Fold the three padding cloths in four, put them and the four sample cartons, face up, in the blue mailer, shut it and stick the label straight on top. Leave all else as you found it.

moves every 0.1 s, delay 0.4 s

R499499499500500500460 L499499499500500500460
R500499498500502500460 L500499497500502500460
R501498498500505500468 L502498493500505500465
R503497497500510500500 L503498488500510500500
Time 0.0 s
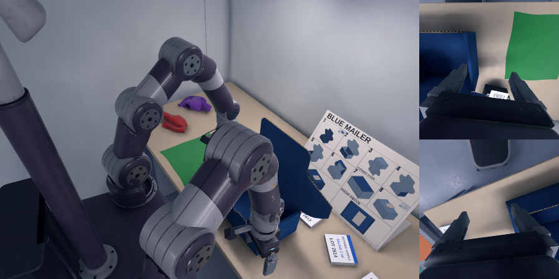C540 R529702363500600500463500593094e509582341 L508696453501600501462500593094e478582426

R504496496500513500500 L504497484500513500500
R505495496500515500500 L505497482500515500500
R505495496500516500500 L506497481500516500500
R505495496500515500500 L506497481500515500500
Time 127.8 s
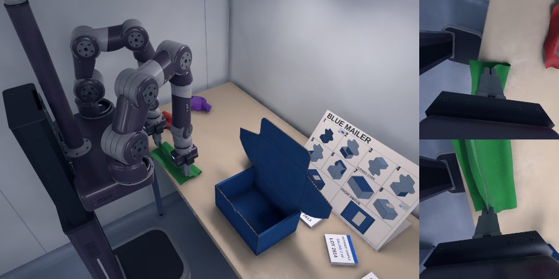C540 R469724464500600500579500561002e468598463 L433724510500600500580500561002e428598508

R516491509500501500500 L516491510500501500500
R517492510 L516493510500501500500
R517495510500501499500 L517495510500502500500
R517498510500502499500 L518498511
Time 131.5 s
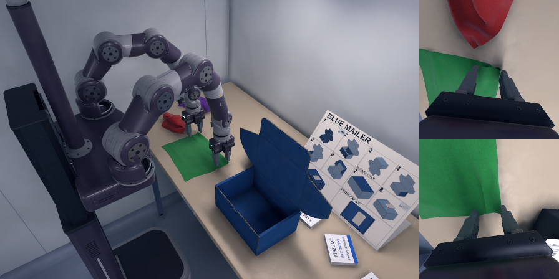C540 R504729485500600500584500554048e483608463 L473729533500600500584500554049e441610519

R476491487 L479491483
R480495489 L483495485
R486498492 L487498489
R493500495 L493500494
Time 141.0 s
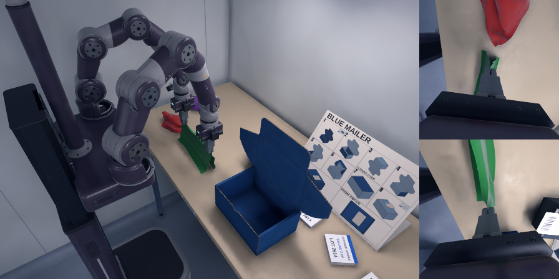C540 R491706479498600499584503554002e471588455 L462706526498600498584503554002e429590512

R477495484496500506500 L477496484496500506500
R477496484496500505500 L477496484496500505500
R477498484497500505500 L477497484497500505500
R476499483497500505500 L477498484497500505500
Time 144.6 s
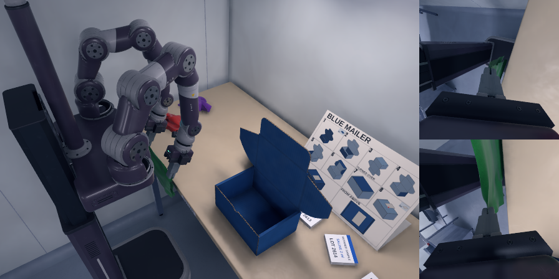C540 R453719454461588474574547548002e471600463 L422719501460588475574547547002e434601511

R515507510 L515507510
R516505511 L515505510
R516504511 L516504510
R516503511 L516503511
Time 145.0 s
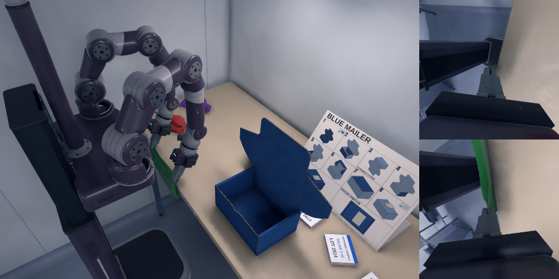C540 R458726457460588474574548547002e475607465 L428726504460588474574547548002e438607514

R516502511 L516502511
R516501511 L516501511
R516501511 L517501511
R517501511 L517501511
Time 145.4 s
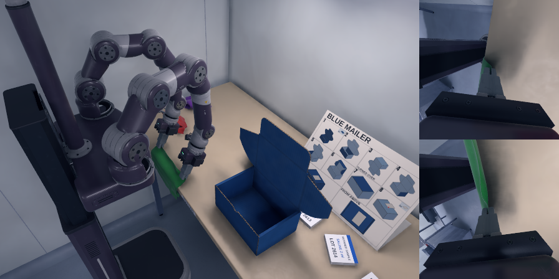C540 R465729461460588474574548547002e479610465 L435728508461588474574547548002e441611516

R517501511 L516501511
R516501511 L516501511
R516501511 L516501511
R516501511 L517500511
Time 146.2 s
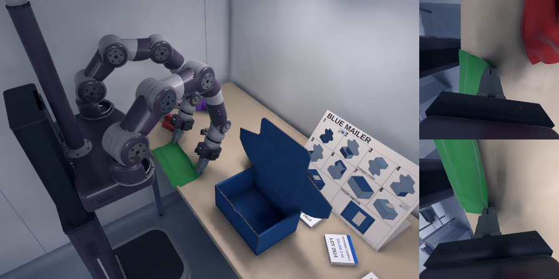C540 R481730471460588474574547547002e484616466 L450730518460588474574547548002e445618521

R516503511 L516502510
R513502509 L513502508
R509501505 L508501506
L503500503
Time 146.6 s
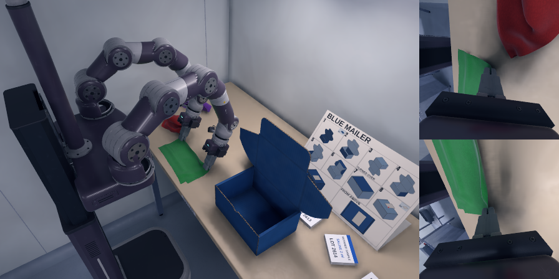C540 R488731476460588474574547547002e487621466 L458731524460588474574547548002e448622523

R500500500 L500499500
hold
hold
R499499499
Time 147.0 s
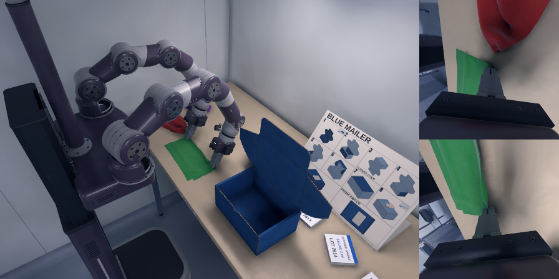C540 R495732480460588474574547547002e489625467 L464732527461588474574547548002e451624525

R499499499500500500520 L499499499500500500520
hold
hold
L500500500
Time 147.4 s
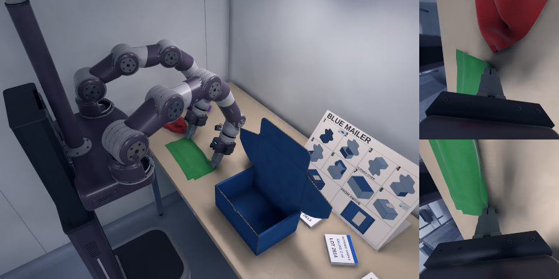C540 R495732481460588474574547547002e489625468 L465732528461588474574547548002e452624525

hold
Re502498502 Le504498502
hold
hold
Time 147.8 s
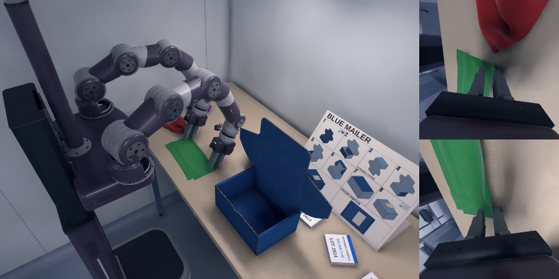C540 R495732480460588474574547547021e489625468 L464732527461588474574547548022e452624525

hold
R504492503501500498527 L504492503501500499500
R508483507503499497500 L509482506502500497500
R510475509504498495500 L511473507504500496500
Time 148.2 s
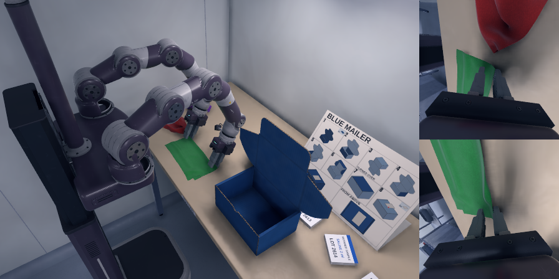C540 R495732480460588474574548547021e490624468 L465732528461588474574547548022e453624526

R506470508505495495500e494469499 L510468507505498495500e497486497
R500473507507490496500e497482500 L503469506505495495500e492469499
R494479505507487497500 L496474505505494496500
R490482505507486497500 L492479506505493497500
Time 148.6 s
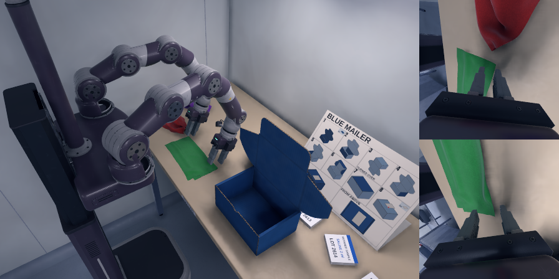C540 R497727482463590476575544549048e489621467 L467727529463590476575544549022e452620526

R488484505507485497500 L492479508505493497500
R487486505506485497500 L490481509505493497500
R486487505506486498500 L488482510504493497500
R485489506507486498500 L487483510504493498500
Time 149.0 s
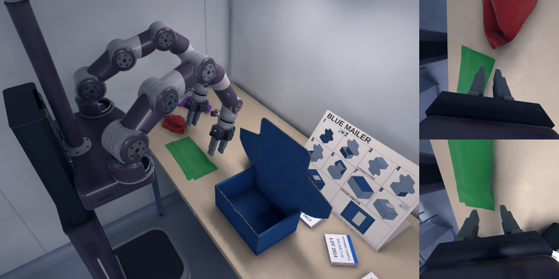C540 R497716485472594480569534565048e485609466 L469714532471594481574534558022e448607525

R484490505507485498500 L486485511505492498500
R484492505506485498500 L486486510505493497500
R485493505506486498500 L487487510505493497500
R487494504506486498500 L488488509505492498500
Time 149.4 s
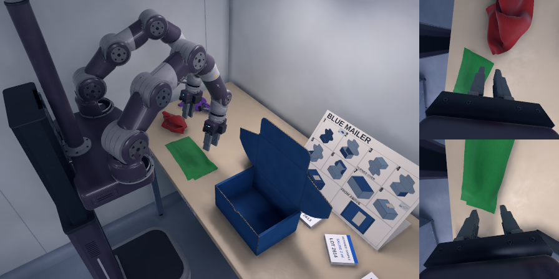C540 R491710488481597485553523581048e478599466 L464706537479596484569526568022e442596525

R488496503505485498500 L488488508504492498500
R488497503504484499500 L489488507503491498500
R489496503503484499500 L488488507503491498500
R489497503502484499500 L488489507503491498500
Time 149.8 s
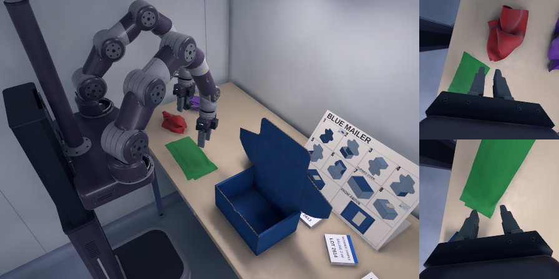C540 R485707491488599491534513593048e471593466 L458701542485598490561518577022e435588526

R489497502502484499500 L487489506502490499500
R489497502502484499500 L488490506502490499500
R490497502502484499500 L488490506503491498500
R490497502503484499500 L487491505503491498500
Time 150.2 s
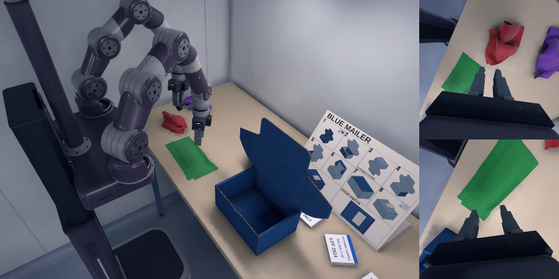C540 R480706493492599494510507599048e466590466 L453696546490599493550512586022e428583526

R490498502503485499500 L487491505502490498500
R489498502502484499500 L487491506502490498500
R490498502502484498500 L487492506503491498500
R490499502502484498500 L486494506503491498500
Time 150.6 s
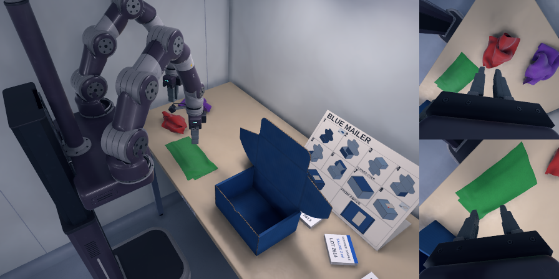C540 R475705495496600495485504599048e462588466 L448691549494600495537507592022e422578526

R491499502502485499500 L486494504502491499500
R493499501502488500500 L489495503502492499500
R495499500502491500500 L492497502502494499500
hold
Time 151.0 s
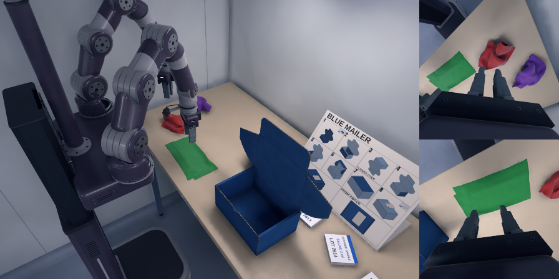C540 R471705496499600498461502592048e458587467 L442688553498600498523503597022e416574525

R499499499500499500500 L499499499
hold
hold
hold
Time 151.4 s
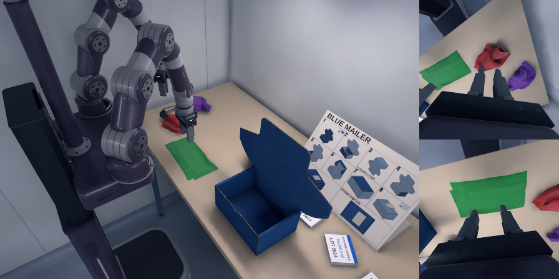C540 R468705497500600500446500584048e456586467 L438687555501600500513500599022e412572525

hold
R499499497
L500498498
hold
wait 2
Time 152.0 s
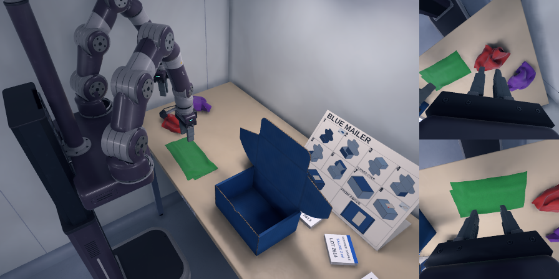C540 R468705497500600500446500584048e455586467 L438687555500600500513500599022e412572525

R500507499e500508500 Le497504496
R501515499
R501521499
R501527500
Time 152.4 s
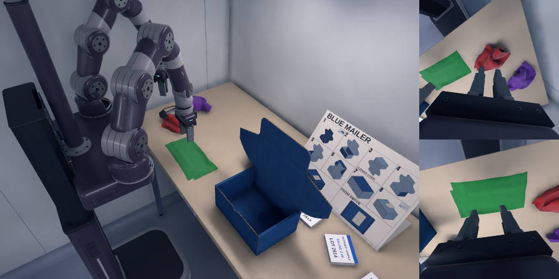C540 R468705497500600500446500584048e455586467 L438687555500600500513500599022e412572525

R501531500
R501531500
R501531500
R501530499
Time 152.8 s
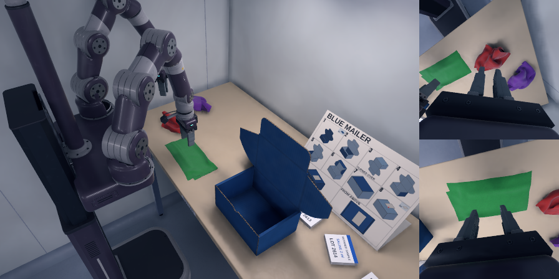C540 R468711497500600500446500584048e456591469 L438687554500600500513500599022e411573524

R501524499
R500516499
R500508499
hold
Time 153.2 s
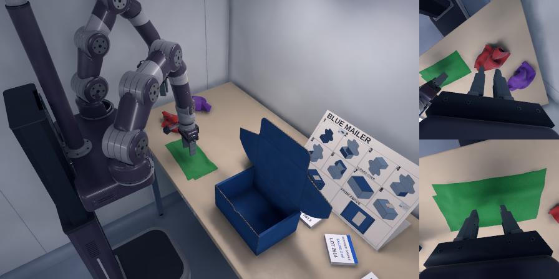C540 R469727498500600499446500584048e459603475 L438687555500600500513500599022e411573524

hold
hold
R500500499
R500501499
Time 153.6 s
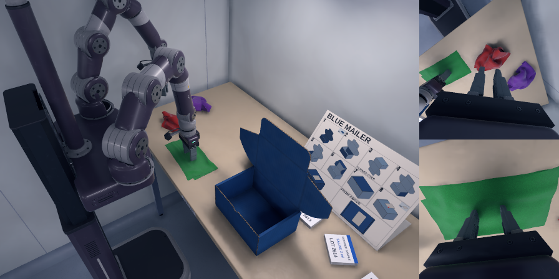C540 R469733498500600500446500584048e461610478 L438687555500600500513500599022e411573524

R500502499
R499502498
R499502498
hold
hold
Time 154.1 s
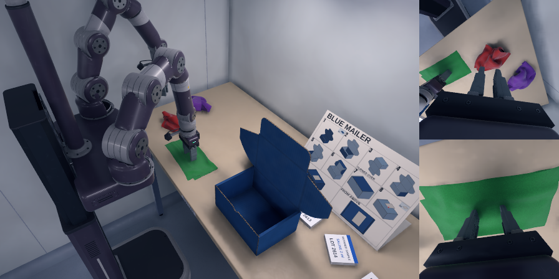C540 R469734498500600500446500584048e461610478 L438687555500600500513500599022e411573524

hold
R500502498500500500497
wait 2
R499502498500500500497
hold
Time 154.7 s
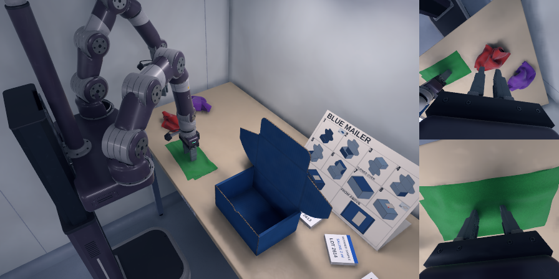C540 R469734498500600500446500584048e461610478 L438687554500600500513500599022e411573524

R500502498500500500497
hold
R499502498500500500497
hold
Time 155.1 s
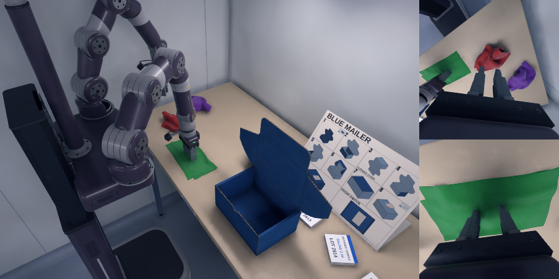C540 R469734498500600501446500584043e461610478 L438687555500600500513500599022e411573524

R500502498500500500497
hold
R499502498500500500497
hold
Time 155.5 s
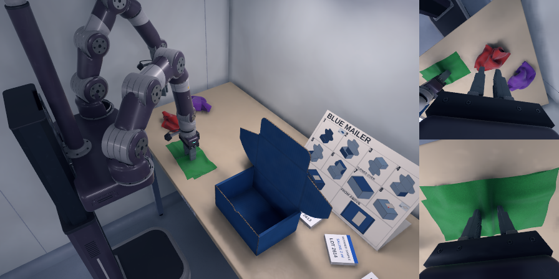C540 R469734498500600501446500584037e461610478 L438687555500600500513500599022e411573524

R500502498500500500497
hold
R499502498500500500497
hold
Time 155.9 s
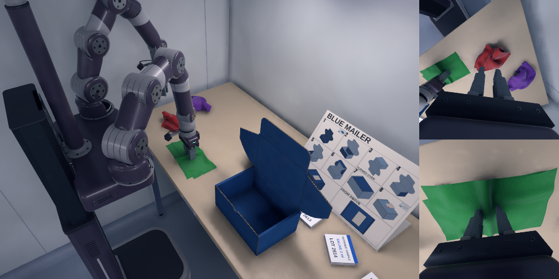C540 R469734498500600501446500584031e461610478 L438687555500600500513500599022e411573524

R500502498500500500497
hold
R499502498500500500497
hold
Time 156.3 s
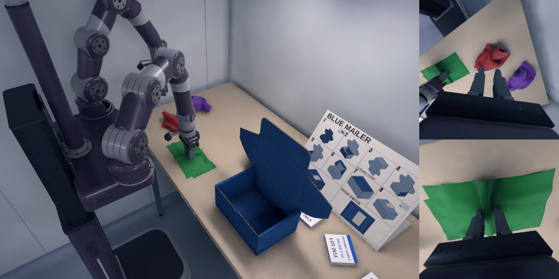C540 R469734498500600501446500584025e461610478 L438687555500600500513500599022e411573524

R500503498500500500497
hold
R500502498500500500497
hold
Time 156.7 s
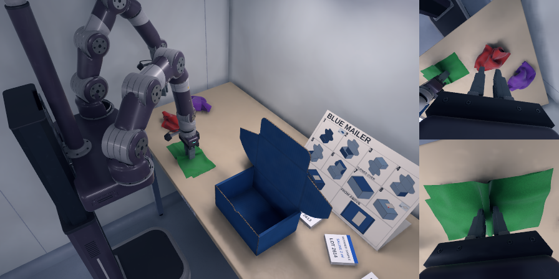C540 R469734498500600501446500584020e461610478 L438687555500600500513500599022e411573524

R499502499500500500497
hold
R500502498500500500497
hold
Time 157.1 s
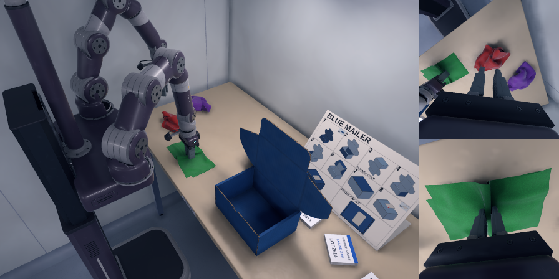C540 R469734498500600501446500584015e461610478 L438687555500600500513500599022e411573524

hold
hold
hold
hold
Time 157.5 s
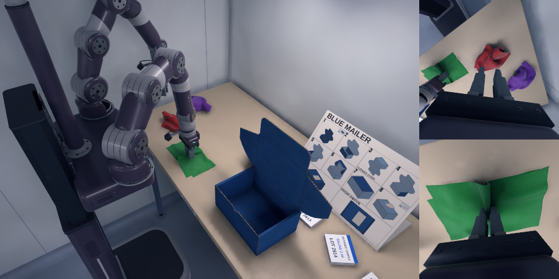C540 R469734498500600501446500584011e461610478 L438687554500600500513500599022e411573524

hold
R499503498
hold
hold
hold
R500502498500500500495
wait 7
R499502498500500500496
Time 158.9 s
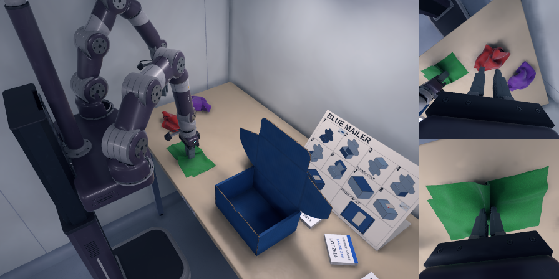C540 R469734498500600501446500584011e461610478 L438687555500600500513500599022e411573524

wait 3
R500495499500500500497
R499489498500499500497
R499482498500499500497
R499476499499500500497 L499499498
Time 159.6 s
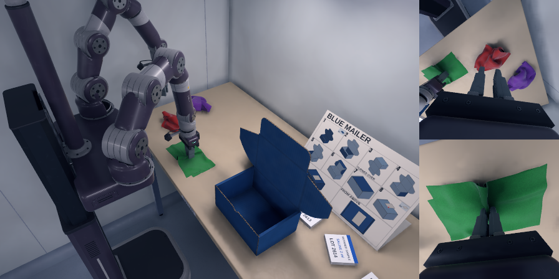C540 R469734498500600501446500584008e461610478 L438687555500600500513500599022e411573524

R499473499499500500497
R500472499
R500472499500500501497
R500473499
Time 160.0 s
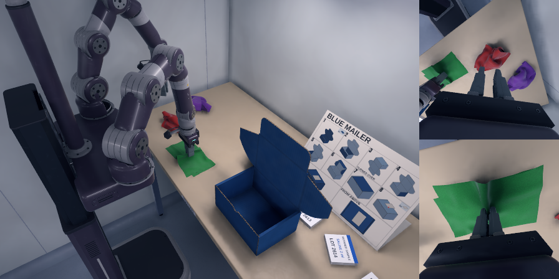C540 R469731498500600501445500584008e460606477 L438687555500600500513500599022e411573524

R501473499
R501473498499500500497
R502473497499500500497
R504473496
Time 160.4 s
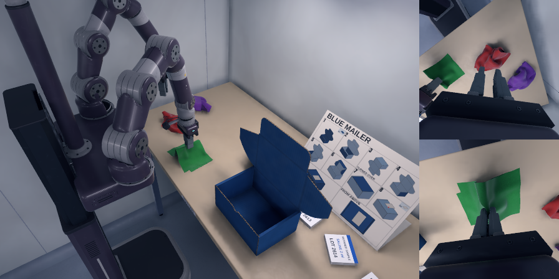C540 R469717498500600500445500584008e458596472 L438687554500600500513500599022e411573524

R505473495
R506474494
R507475493
R508475492
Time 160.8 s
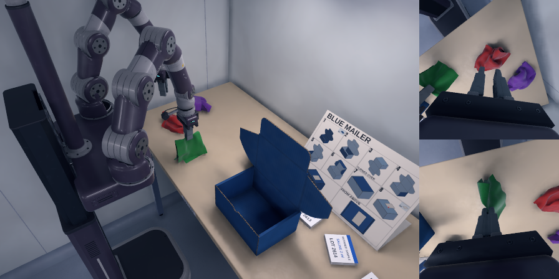C540 R469705498500600500446500584002e456588466 L438687554500600500513500599022e411573524

R510476490
R512478488
R513480486
R514483485
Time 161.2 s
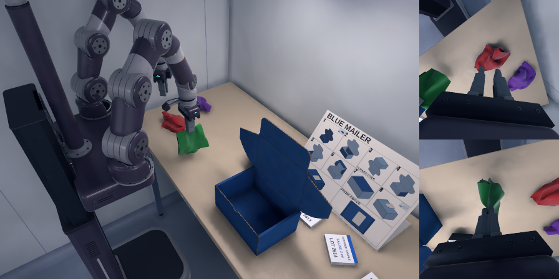C540 R472694495500600500446500584002e455580458 L438687554500600500513500599022e411573524

R515484484
R516485482
R516487481
R516489481
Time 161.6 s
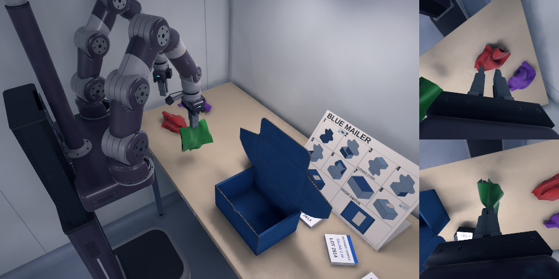C540 R477684490500600500446500584002e455574451 L438687554500600500513500599022e411573524

R517491480
R517492481
R513494484
R509496488
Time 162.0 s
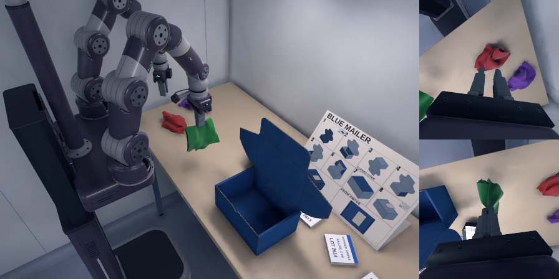C540 R484677483500600500446500584002e456571443 L438687554500600500513500599022e411573524

R505498493
hold
hold
hold
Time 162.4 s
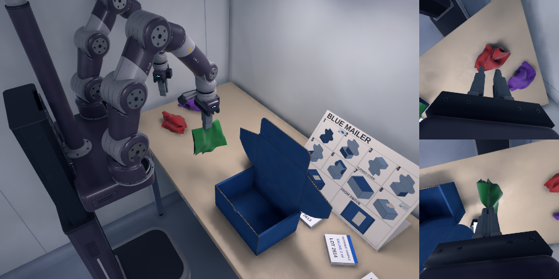C540 R491674475500600500446500584002e457569438 L438687554500600500513500599022e411573524

hold
hold
hold
R503500495
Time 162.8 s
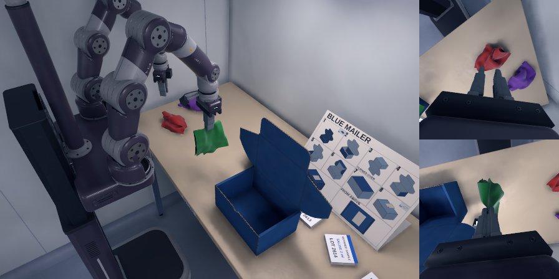C540 R492674473500600499446501584002e458569437 L438687554500600500513500599022e411573524

R507501491
R511503487
R514505484
R514507482
